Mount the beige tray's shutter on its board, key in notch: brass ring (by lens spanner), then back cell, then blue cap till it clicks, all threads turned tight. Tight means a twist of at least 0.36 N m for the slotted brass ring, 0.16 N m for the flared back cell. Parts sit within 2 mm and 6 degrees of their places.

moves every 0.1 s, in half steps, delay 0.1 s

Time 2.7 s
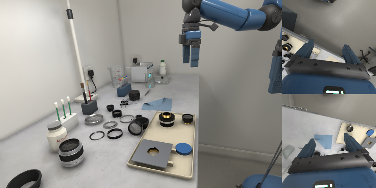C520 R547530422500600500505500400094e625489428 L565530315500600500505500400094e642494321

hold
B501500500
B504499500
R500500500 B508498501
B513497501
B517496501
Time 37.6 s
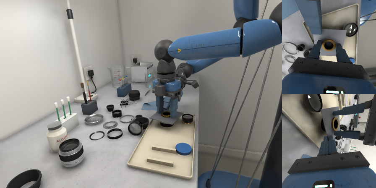C520 R516571402448554433467416458005e614497443 L517570388500600500573500432049e584494348

L500500500500500500500
hold
L500500500500508500490
L500500500500548500500
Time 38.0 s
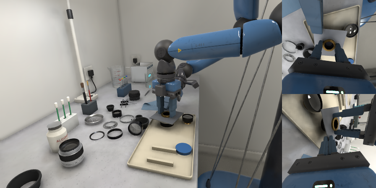C520 R516571402448554433467416458005e614497443 L517569388500600500573500432042e584494348

L500502500500590500500
L500502500500608500500
L500502500500610500500
L500502500500612500500
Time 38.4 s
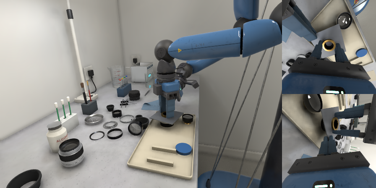C520 R516571402448554433467416458005e614497443 L517570388500600500515500401042e584494348

L500502500500612500500
L500502500500612500500
L500502500500610500500
L500502500500610500500
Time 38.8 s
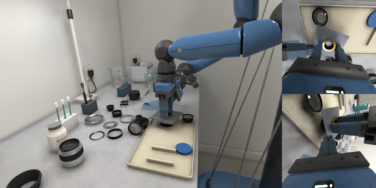C520 R516571402448554433467416458005e614497443 L517570388500600500435500424042e585494348

L500502500500612500500
L500502500500612500500
L500502500500610500500
L500502500500612500500
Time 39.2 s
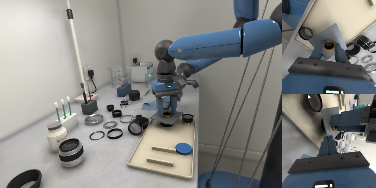C520 R516571402448554433467416458005e614497443 L517570388500600500400500499042e585494348

L500502500500612500500
L500502500500612500500
L500502500500610500500
L500502500500610500500
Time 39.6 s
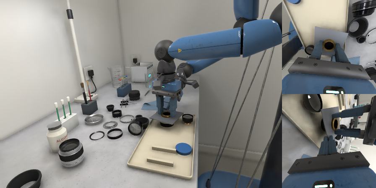C520 R516571402448554433467416458005e614497443 L517570388500600500434500575042e584494348

L500500500500612500500
L500502500500612500500
R502504501503500499512 L500502500500604500510
R502502501 L500500500500564500508
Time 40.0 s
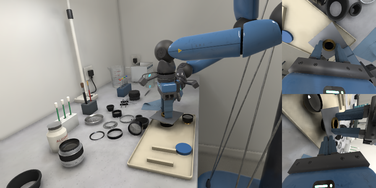C520 R516571402448554433467416458005e614497443 L517570388500600500512500599042e584494348

R502500501
hold
L500500500500500500500
L500500500
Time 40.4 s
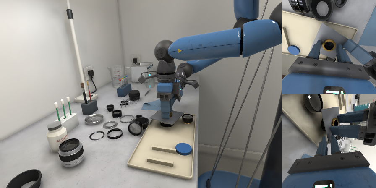C520 R517571402449554434467416457017e614497443 L517570388500600500530500595050e584494348

hold
hold
hold
R503496504 L500490500500498500500
R506492510 L500480500500494500508
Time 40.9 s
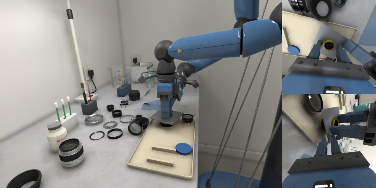C520 R517571402449555434467416457017e615497443 L517570388500600500530500595050e585494348

R506490519503498499500 L498472499503480499500
R500486527510496498503 L497468496505462498500
R483488538521490498500 L496468495507442499500
R463492551532486494500 L493470496510426498500
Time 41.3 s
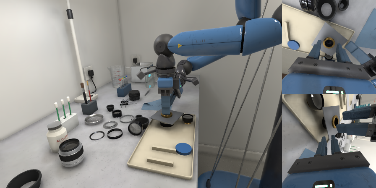C520 R517569407451559436467419451017e615496442 L517563387500600503509497600056e586495347

R440500559546480490500 L491474495512416495500
R424506565554474487500 L490480493513410493500
R416506567556472484500 L492480494512410490500
R415504569555470481500 L492478494513410488500
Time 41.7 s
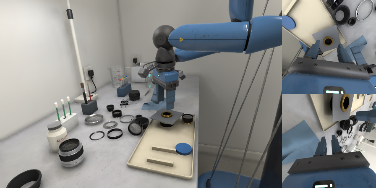C520 R503569420466582453473444422020e596498443 L515558386499599512446490583058e587495344

R416502572554466478500 L491478495514410487500
R419500571550466476500 L492480494513410484500
R429498560543470477500 L492480494512412481500
R440498550537474481500 L492478494513412480500
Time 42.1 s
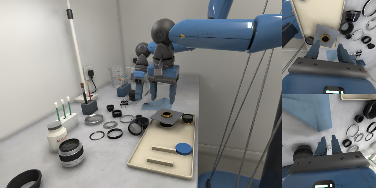C520 R484569436489598483489482402020e565492443 L513553385499598521404493528058e588496342

R457498536525480486500 L494478495514412478500
R476498521514488489500 L494478495515412476500
R490498511507494495500 L494478495514412473500
L492478494513414471500
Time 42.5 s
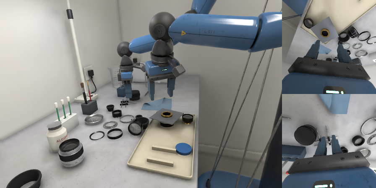C520 R476569443501600499501499400020e552485443 L511548383498595531408511462058e588496341

L492478494514416469500
L494478495514416469500
L494480495513424471500
L493482496512436472500
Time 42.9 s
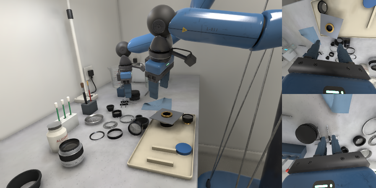C520 R476569443500600500502499400020e552485443 L510543382497592539454534418058e588496340

L495488497508454480500
L496492498505472487500
L501496498503486495500
L500498500
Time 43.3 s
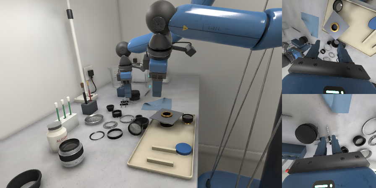C520 R476569443500600499502499400020e552485443 L508541382497590544486543411058e588496339

hold
hold
R500506500 L500498500501492494500
R502516501 L499494497504480488500
